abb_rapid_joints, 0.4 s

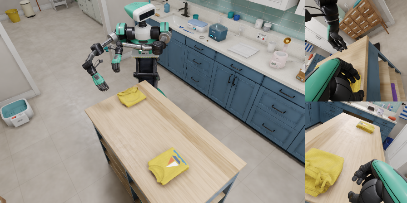R joints 83 42 -61 55 100 -74 -21, 641 -252 151, -18 25 -95, 82 57 0, 24, tips 15 27 124, 21 67 125, 4 66 125, -13 67 122, -28 69 109. L joints 97 -8 -87 92 48 -92 76, 415 -207 155, 13 10 -99, -94 34 -9, 25, tips 15 -27 124, 21 -67 125, 4 -66 125, -13 -67 122, -28 -69 109. Torso joints 259. Base. Camera 1889 259 1200, -72 -8 -69, -7 100 -5
T_ROB_R: MoveAbsJ [83.5,41.6,-60.8,55.1,100.2,-73.7,-20.9], vmax, fine, tool0;
T_ROB_R: g_MoveTo 24.4;
T_ROB_R: Set_thumb [15.2,26.9,124.1];
T_ROB_R: Set_index [21.4,66.5,125.4];
T_ROB_R: Set_middle [4.3,66.1,125.0];
T_ROB_R: Set_ring [-12.7,66.6,121.7];
T_ROB_R: Set_little [-28.0,68.7,109.4];
T_ROB_L: MoveAbsJ [96.6,-8.1,-86.7,92.2,47.5,-92.3,76.0], vmax, fine, tool0;
T_ROB_L: g_MoveTo 24.5;
T_ROB_L: Set_thumb [15.2,-26.9,124.0];
T_ROB_L: Set_index [21.2,-66.5,125.1];
T_ROB_L: Set_middle [3.8,-66.3,125.2];
T_ROB_L: Set_ring [-12.5,-66.7,121.6];
T_ROB_L: Set_little [-27.6,-69.2,109.0];
Set_torso [258.5];
Set_base [0.0,0.0,0.0];

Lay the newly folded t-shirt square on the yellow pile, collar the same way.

T_ROB_R: MoveAbsJ [83.5,41.5,-60.9,55.1,100.2,-73.6,-20.9], vmax, fine, tool0;
T_ROB_R: g_MoveTo 24.2;
T_ROB_R: Set_thumb [15.0,26.4,124.0];
T_ROB_R: Set_index [21.3,66.9,125.5];
T_ROB_R: Set_middle [4.3,67.0,125.0];
T_ROB_R: Set_ring [-12.5,66.3,121.7];
T_ROB_R: Set_little [-27.9,68.7,109.4];
T_ROB_L: MoveAbsJ [96.6,-8.0,-86.7,92.3,47.6,-92.2,76.0], vmax, fine, tool0;
T_ROB_L: g_MoveTo 24.7;
T_ROB_L: Set_thumb [15.2,-27.0,124.0];
T_ROB_L: Set_middle [3.9,-66.8,125.5];
T_ROB_L: Set_ring [-12.6,-66.9,121.6];
T_ROB_L: Set_little [-27.5,-69.3,108.9];
Set_base [9.7,-82.8,13.2];
